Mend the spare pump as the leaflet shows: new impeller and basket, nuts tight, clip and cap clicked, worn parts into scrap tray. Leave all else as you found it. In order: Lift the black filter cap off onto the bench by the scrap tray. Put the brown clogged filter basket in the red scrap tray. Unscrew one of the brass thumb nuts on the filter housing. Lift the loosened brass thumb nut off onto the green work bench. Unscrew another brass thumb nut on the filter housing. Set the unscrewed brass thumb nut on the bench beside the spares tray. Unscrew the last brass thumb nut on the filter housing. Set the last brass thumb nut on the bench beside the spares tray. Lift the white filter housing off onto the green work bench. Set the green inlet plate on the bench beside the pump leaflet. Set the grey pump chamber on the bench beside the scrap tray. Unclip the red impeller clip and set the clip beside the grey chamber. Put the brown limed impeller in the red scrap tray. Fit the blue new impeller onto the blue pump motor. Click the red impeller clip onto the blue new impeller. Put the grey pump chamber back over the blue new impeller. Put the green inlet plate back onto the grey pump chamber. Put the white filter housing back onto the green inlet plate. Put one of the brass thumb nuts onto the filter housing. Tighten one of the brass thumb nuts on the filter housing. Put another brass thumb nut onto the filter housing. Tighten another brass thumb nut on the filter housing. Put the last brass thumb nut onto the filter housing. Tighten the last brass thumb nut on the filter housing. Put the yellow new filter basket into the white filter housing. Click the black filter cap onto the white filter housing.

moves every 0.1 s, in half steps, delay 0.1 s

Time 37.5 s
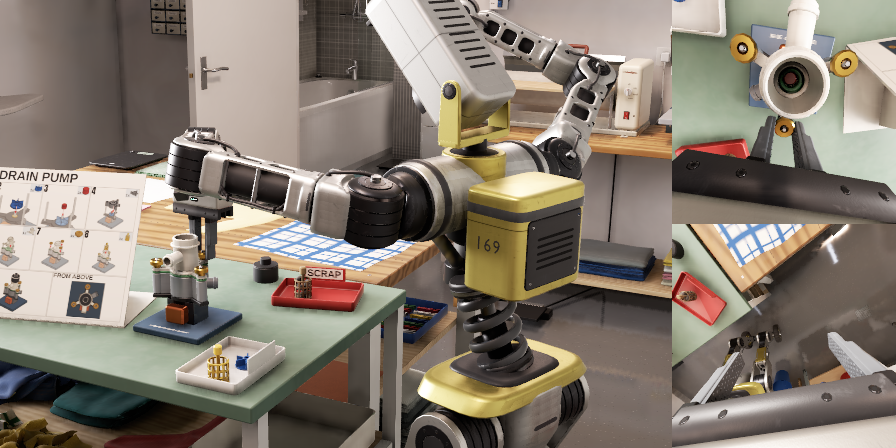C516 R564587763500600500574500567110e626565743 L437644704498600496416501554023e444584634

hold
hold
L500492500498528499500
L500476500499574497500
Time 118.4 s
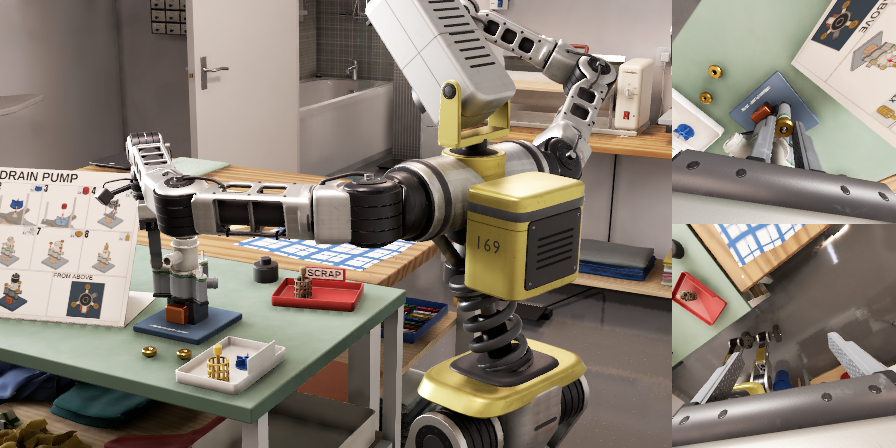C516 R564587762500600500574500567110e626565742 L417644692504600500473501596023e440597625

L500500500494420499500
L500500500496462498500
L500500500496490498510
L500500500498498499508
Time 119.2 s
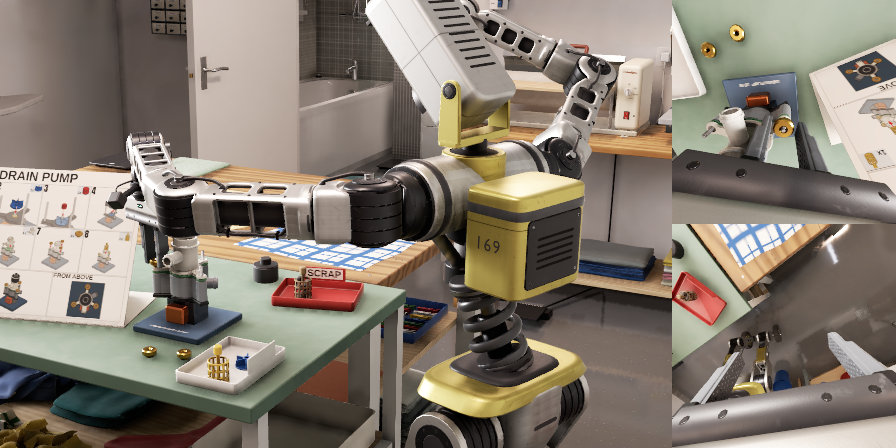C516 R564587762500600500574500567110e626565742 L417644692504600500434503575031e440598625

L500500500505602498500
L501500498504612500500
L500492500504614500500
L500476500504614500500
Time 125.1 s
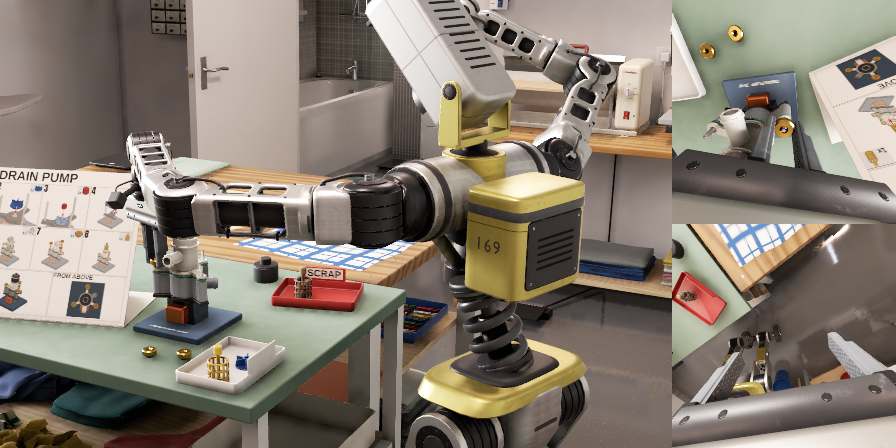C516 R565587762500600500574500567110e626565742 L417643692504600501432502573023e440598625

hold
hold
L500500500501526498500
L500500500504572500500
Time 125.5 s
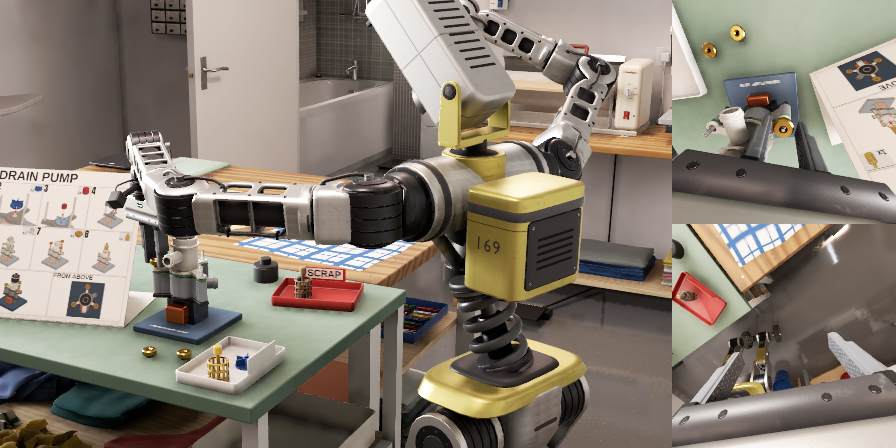C516 R564587762500600500574500567110e626565742 L417643692505600500432503573031e440598626

L500500500506602501500
L501500498504612500500
L500490500504612500500
L500474500505612498500
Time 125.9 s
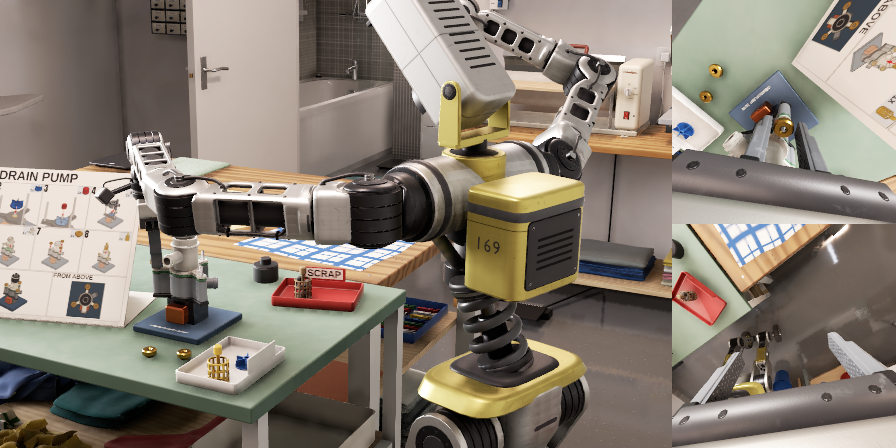C516 R564587762500600500574500567110e626565742 L417643692505600500492501600031e440597626

L500472500505614498500
L500486500506614501500
L500498500506612501500
L496500500505612498500
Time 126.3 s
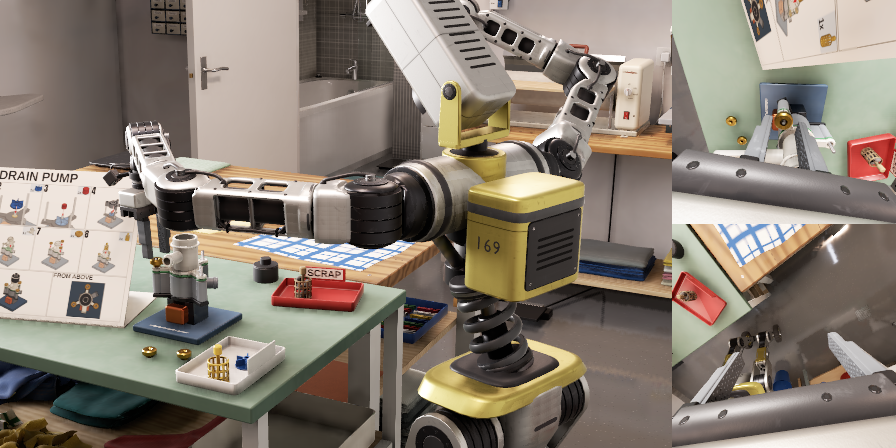C516 R564587762500600500574500567110e626565742 L417639692504600500570497571031e440595626

L496500500505614498500
L499500502506614501500
L502500501506614501500
L503500499505612498500
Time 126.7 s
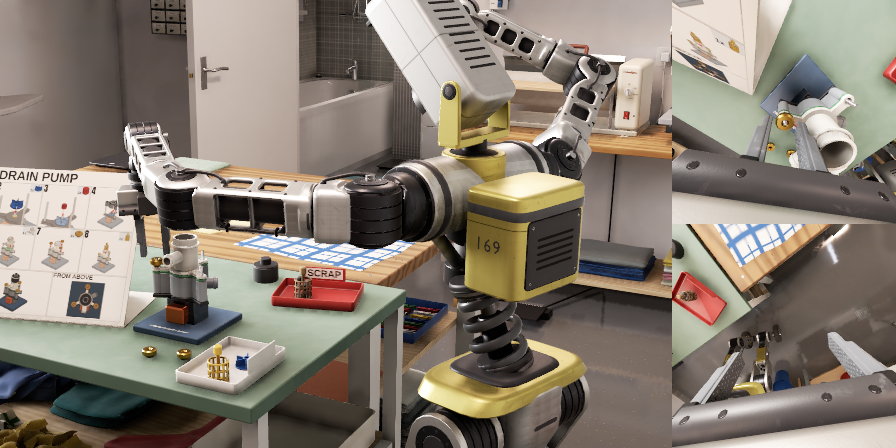C516 R564587762500600500574500567110e626565742 L416639692504600500600496493031e441595626

L503500499505612498500
L502500501504614500500
L500508500506614501500
L500524500505612498500
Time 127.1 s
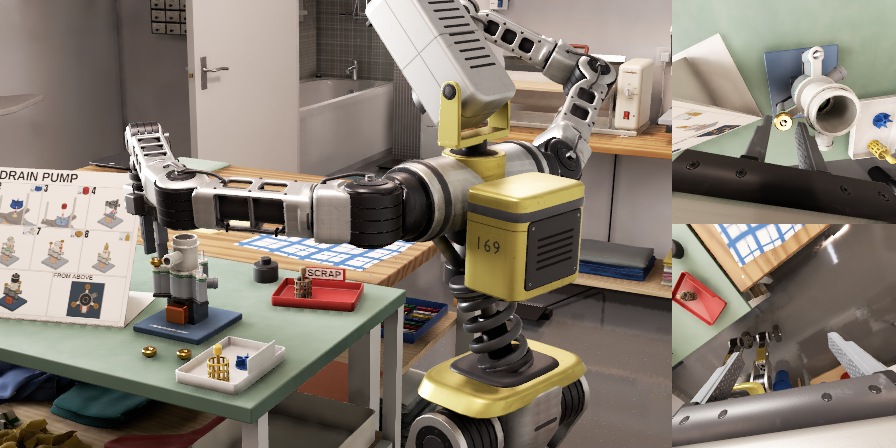C516 R564587762500600500574500567110e626565742 L417639692505600500560497420031e440595626

L498528499505612498500
L500516500504614500500
L500504500506614501500
L500500500507612499500
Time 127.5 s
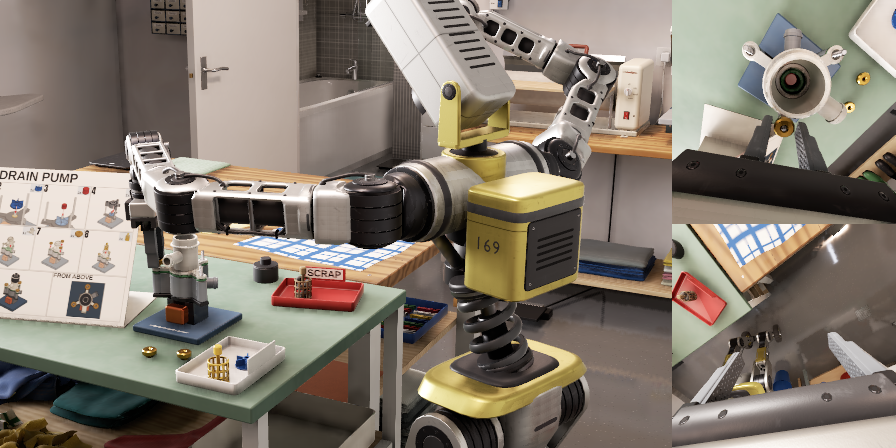C516 R564587762500600500574500567110e626565742 L416643692505600500490500401031e440597626

L500500500504586500500
L500500500502542501500
hold
hold
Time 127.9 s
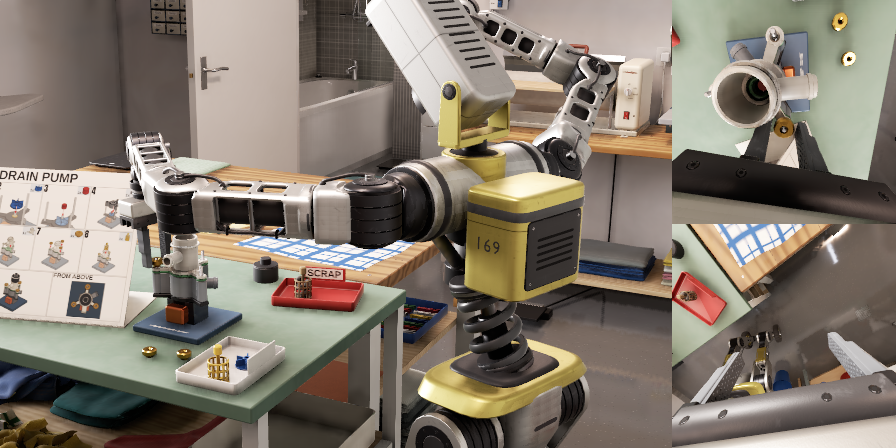C516 R564587762500600500574500567110e626565742 L417644692504600500427503432031e440597625

L500498500500500500469
hold
hold
hold
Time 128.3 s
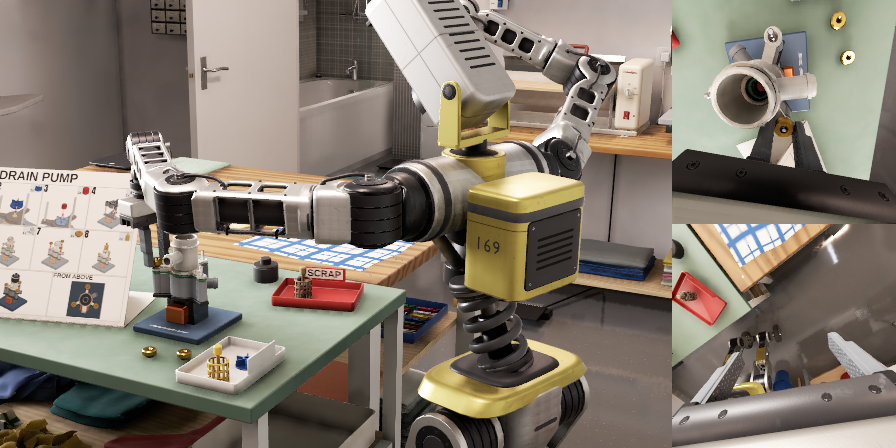C516 R564587762500600500574500567110e626565742 L417643692504600500426503432023e440597625

L500500500498492499500
L500500500498452499500
L500500500496410500500
L500500500494390499500
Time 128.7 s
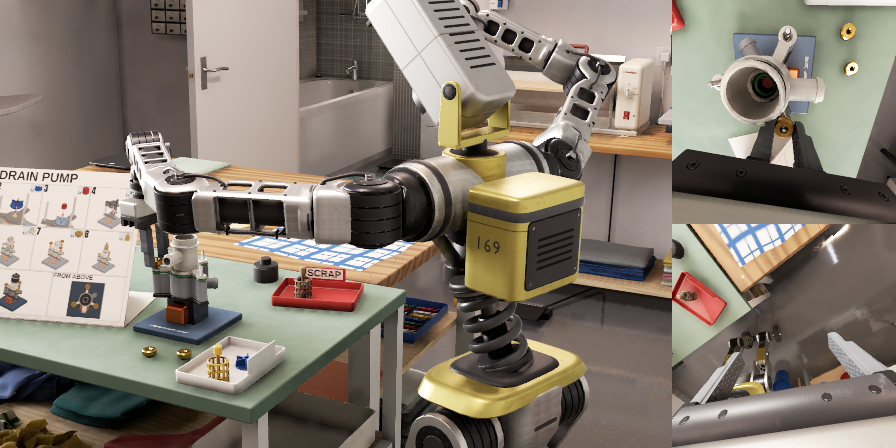C516 R564587762500600500574500567110e626565742 L417643692505600500445503416023e440597625

L500500500493386501500e501494498
L500500500493388501500
L500500500493388501500
L500500500493386501500
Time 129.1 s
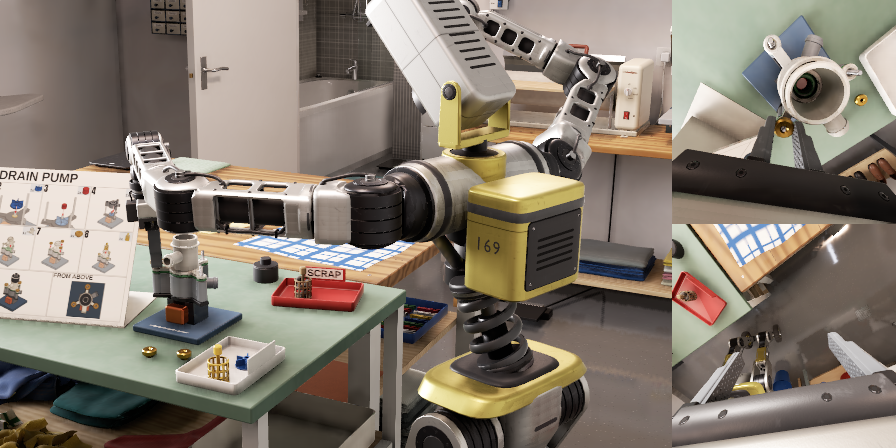C516 R564587762500600500574500567110e626565742 L417643692505600500527499404023e440596625

L500500500493386501500
L500500500492388498500
L500500500492388498500
L500500500492386498500
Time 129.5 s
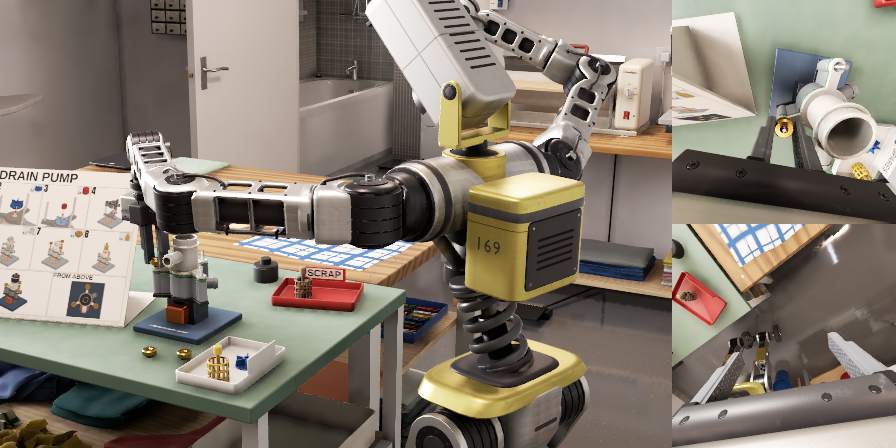C516 R565587762500600500574500567110e626565742 L417643692504600501590497457023e440596625

L500500500492386498500
L500500500494386499500
L500498500494386499500
L500498500494388499500
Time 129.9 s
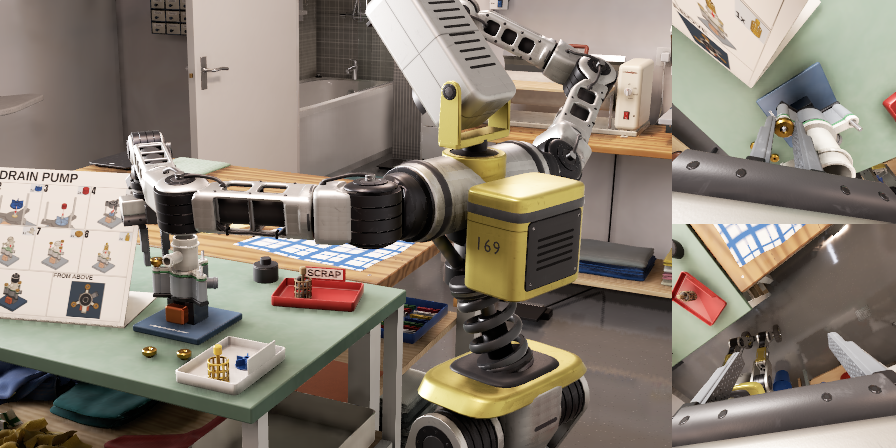C516 R564587762500600500574500567110e626565742 L417643692504600500591496541023e440597625

L500498500494388499500
L500498500496386500500
L500498500496386500500
L500498500493386501500
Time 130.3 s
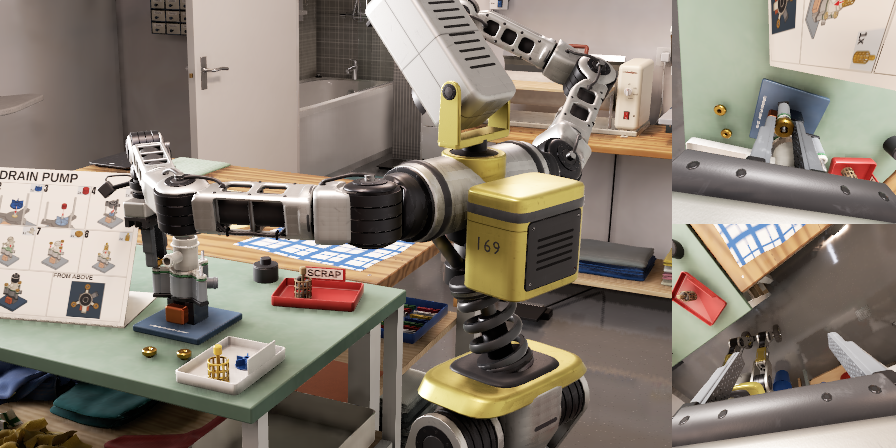C516 R564587762500600500574500567110e626565742 L417643692505600500529498596023e440597625

L500498500493388501500
L498500499493388501500
L498500499493394501500
L498500499494434499500
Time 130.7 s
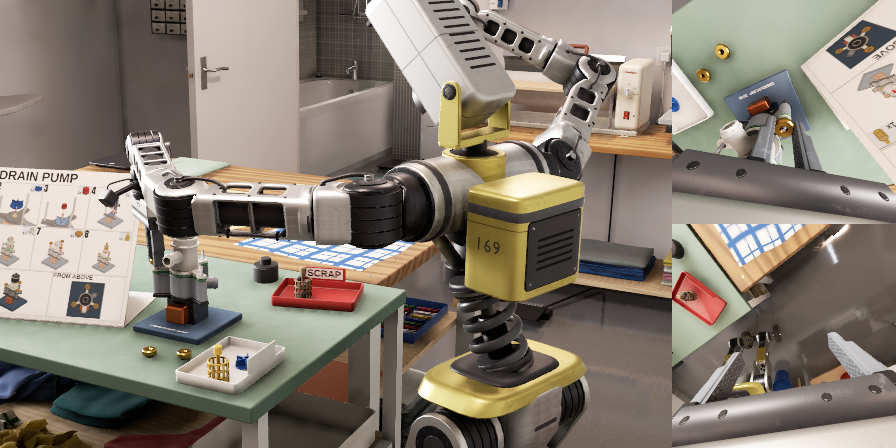C516 R564587762500600500574500567110e626565742 L417643692504600501448501585023e440598625

L500500500496476498510
L500500500496496498508
hold
hold
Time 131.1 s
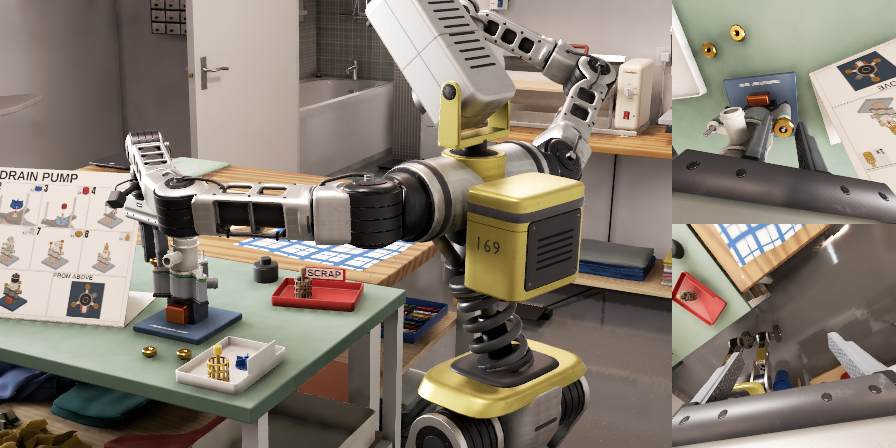C516 R564587762500600500574500567110e626565742 L416643692504600500432503573031e440598625

L501500498500508500500
L500500500502548501500
L500500500504590500500
L500500500505610498500
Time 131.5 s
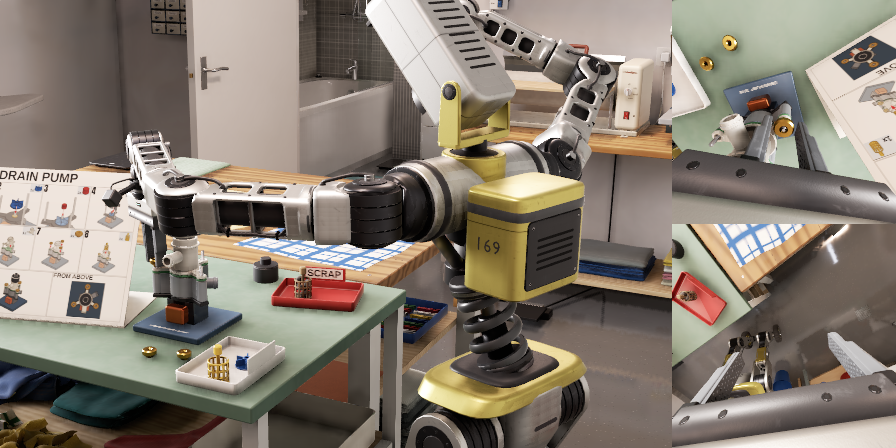C516 R564587762500600500574500567110e626565742 L417643692504600500452502588031e440598626

L500498500505612498500
L500484500504612500500
L500472500506614501500
L500478500507614499500
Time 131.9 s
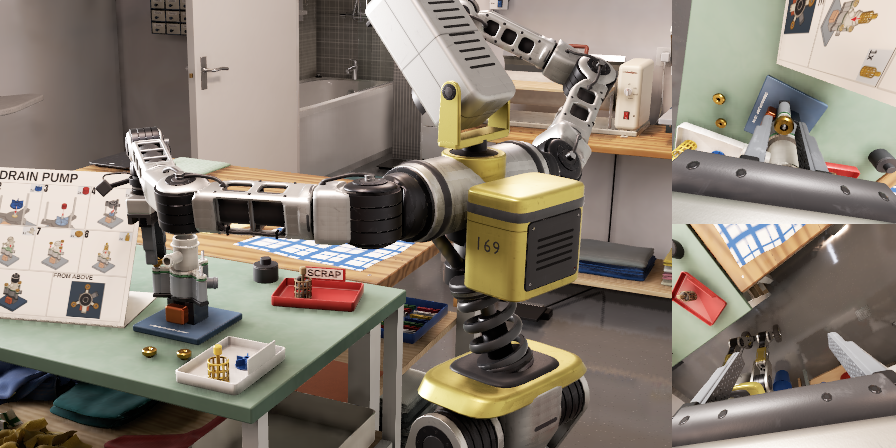C516 R564587762500600500574500567110e626565742 L416641692505600499534499594031e441597626

L500492500505614498500
L497500501504612500500
L497500501506612501500
L498500499507614499500
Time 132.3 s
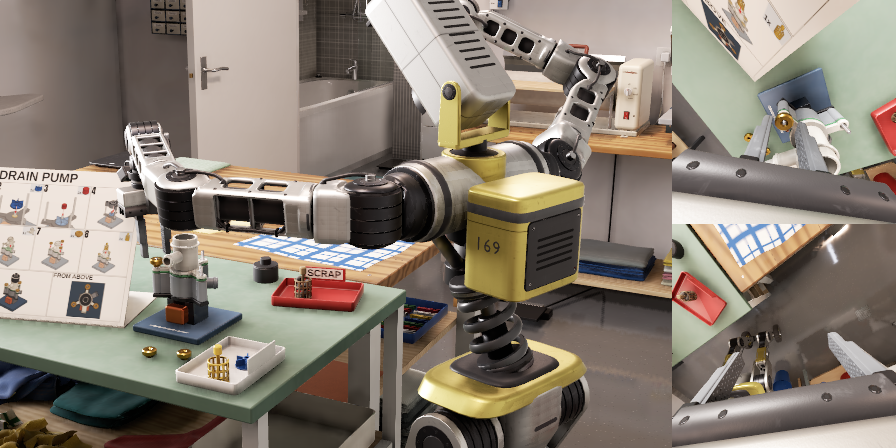C516 R564587762500600500574500567110e626565742 L416639692504600499593496536031e441595626

L498500499505614498500
L500500500504612500500
L504500500504612500500
L503500499505614498500
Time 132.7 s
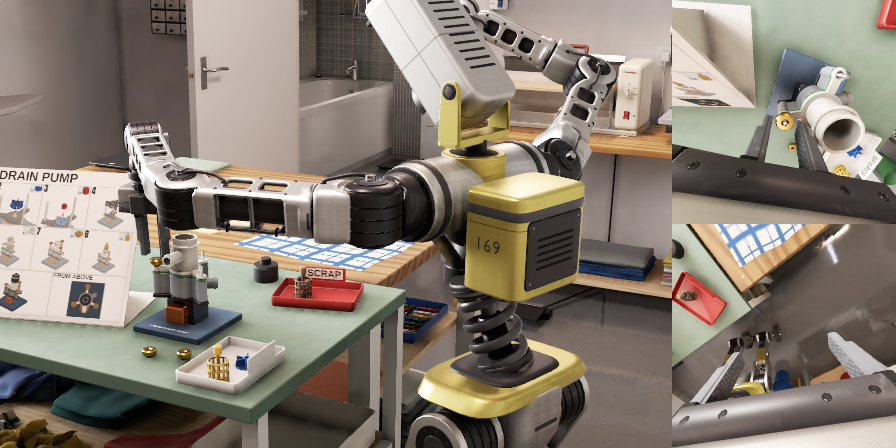C516 R564587762500600500574500567110e626565742 L416639692504600499588496453031e441595626

L500502500505614498500
L500516500507612499500
L502528501507612499500
L500522500504614500500
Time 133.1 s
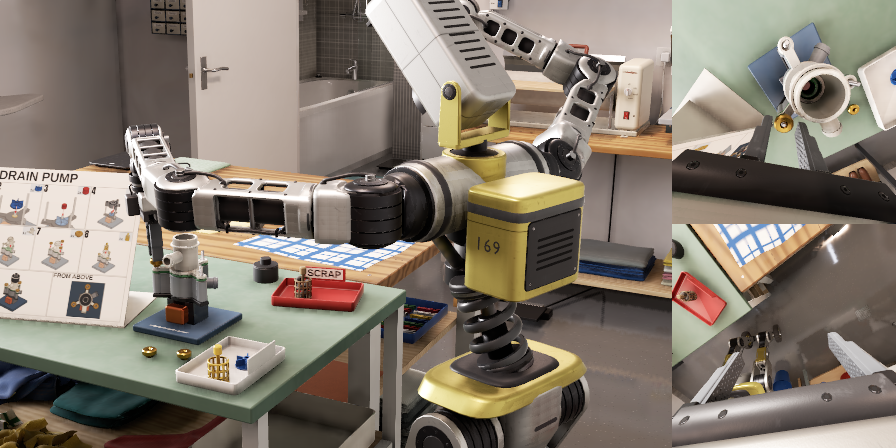C516 R564587762500600500574500567110e626565742 L417641692505600500522499402031e440596626

L500508500504614500500
L500500500504612500500
L500500500504604500500
L500500500504566500500
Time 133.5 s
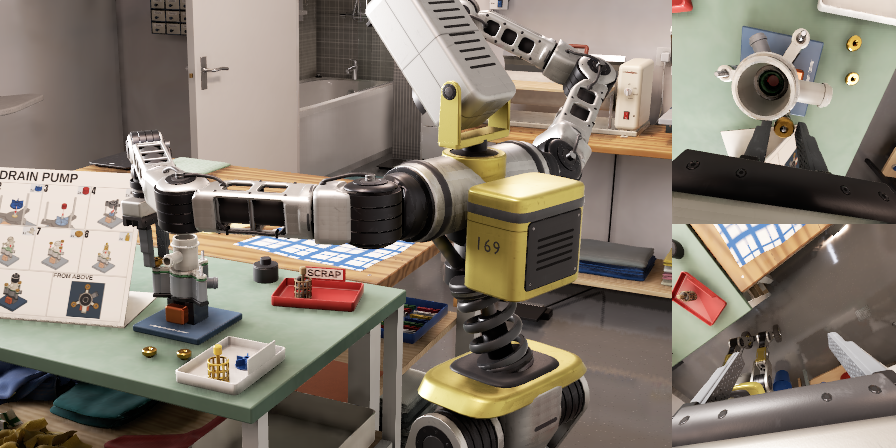C516 R564587762500600500574500567110e626565742 L417643692504600499441502419031e440597626

L500500500503524499500
hold
hold
L500500500500498500469
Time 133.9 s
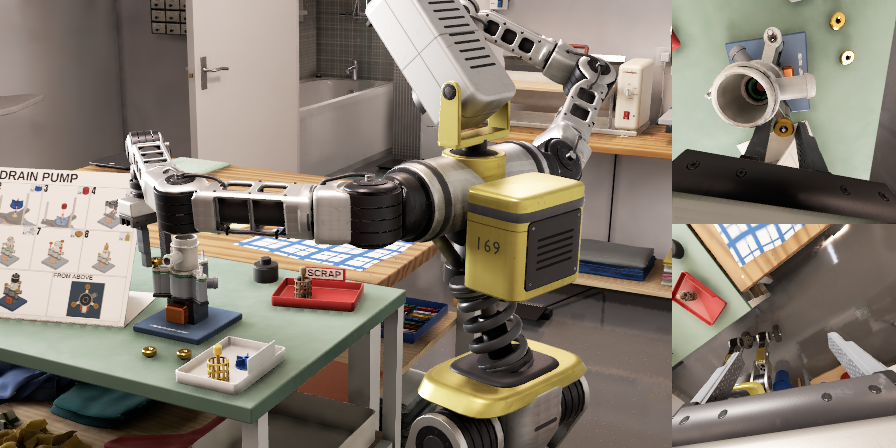C516 R564587762500600500574500567110e626565742 L417643692505600500426503433031e440597625

hold
hold
hold
L500500500500492500500
L500500500497452501500
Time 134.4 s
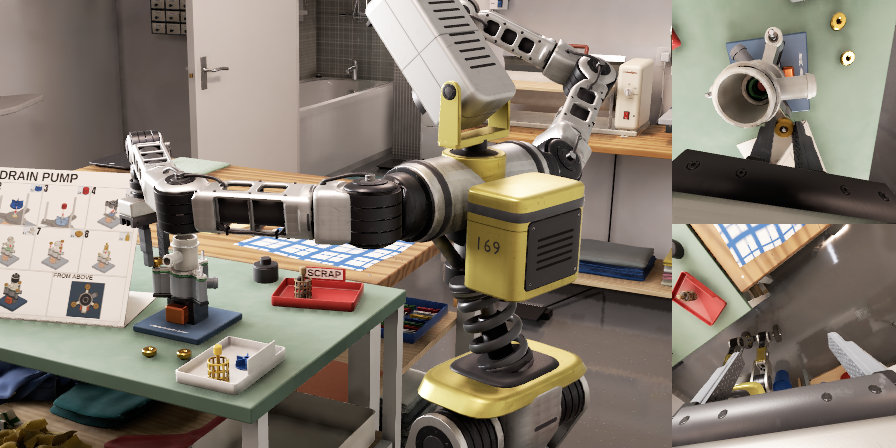C516 R564587762500600500574500567110e626565742 L417643692505600500427503432023e440597625

L500500500496410500500
L500500500494392499500
L500500500493388501500e500494504
L500500500493386501500
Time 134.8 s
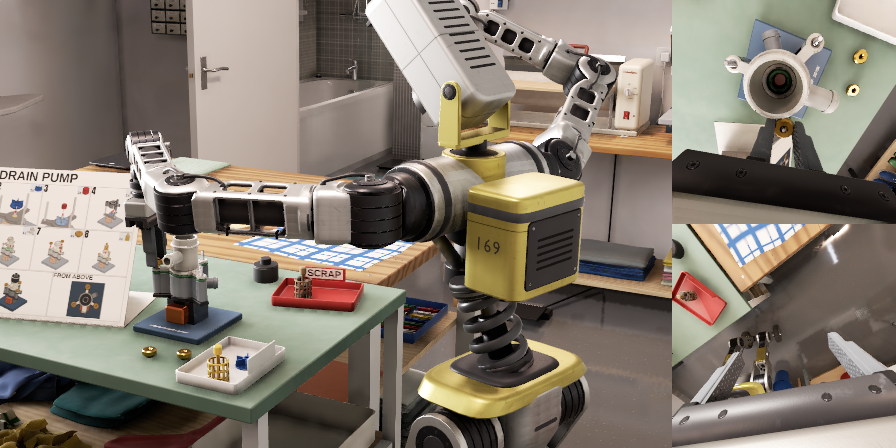C516 R564587762500600500574500567110e626565742 L417643692505600500474501403023e440597625

L500500500493386501500
L500500500493388501500
L500500500493388501500
L500500500492386498500
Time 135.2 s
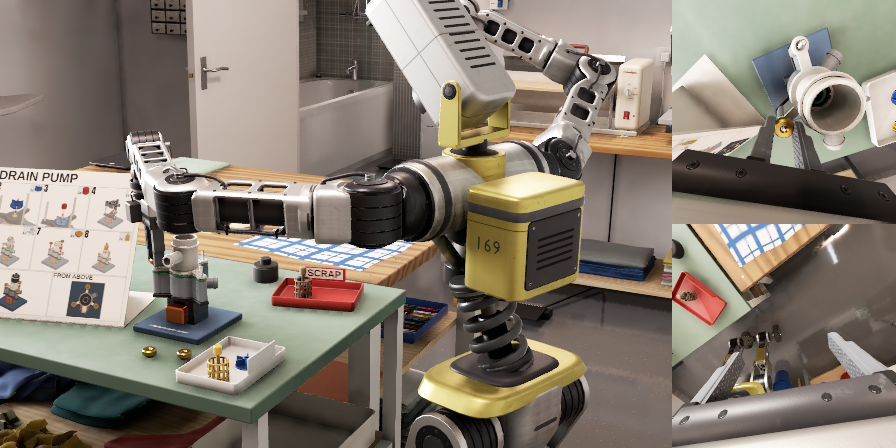C516 R564587762500600500574500567110e626565742 L417643692504600501556498417023e440596625

L500500500492386498500
L500500500492386498500
L500500500494386499500
L500500500494388499500
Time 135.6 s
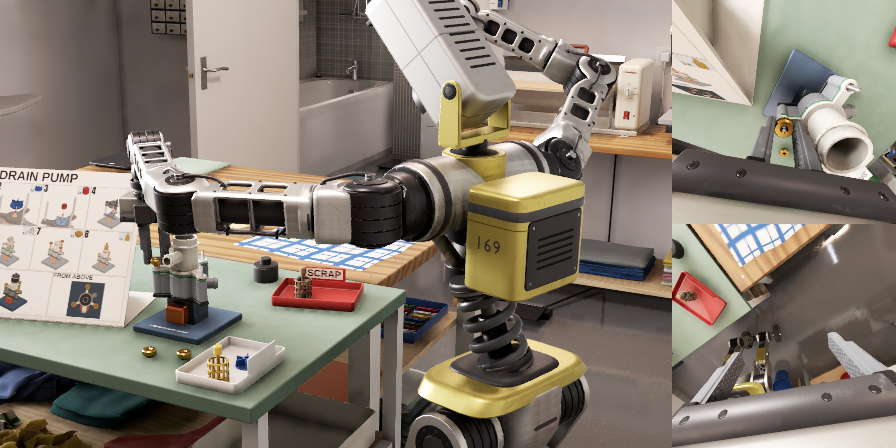C516 R564587762500600500574500567110e626565742 L417643692504600500599496488023e440597625

L500500500494388499500
L500500500494386499500
L500500500494386499500
L500500500496386500500
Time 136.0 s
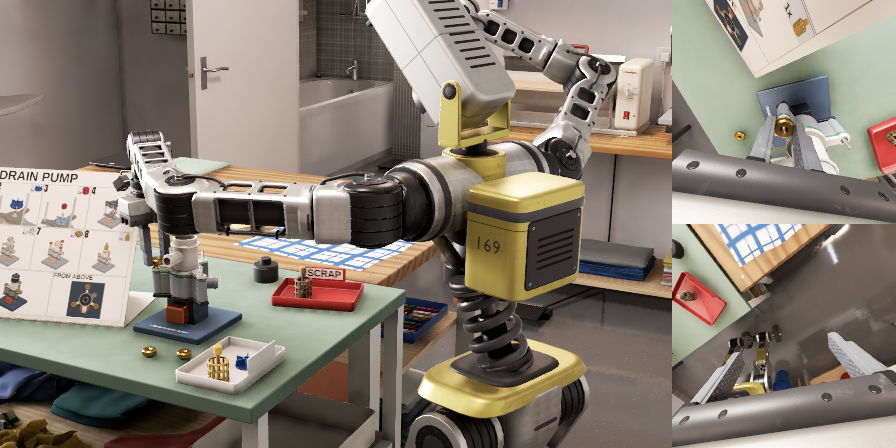C516 R564587762500600500574500567110e626565742 L417643692504600500574497567023e440597626

L500500500496388500500
L500500500493388501500
L500500500493386501500
L500500500493386501500
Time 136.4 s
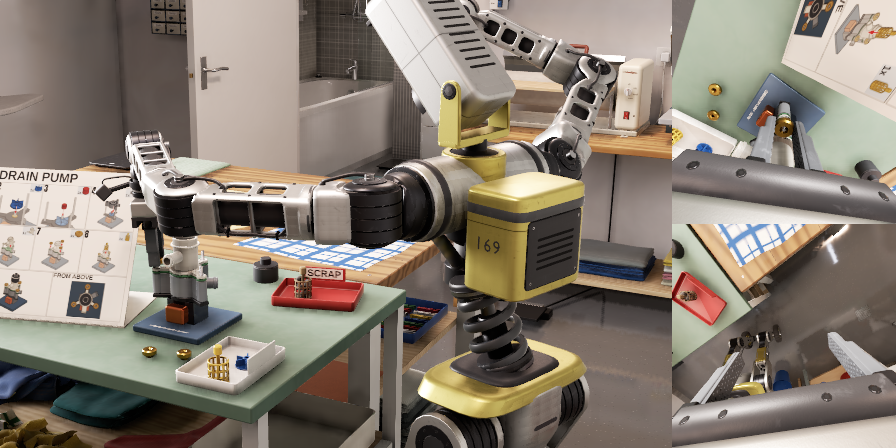C516 R564587762500600500574500567110e626565742 L417643692505600500498500600023e440598626

L500500500494394499500e500496504
L500500500494434499500
L500500500496478500510
L500500500496496498508
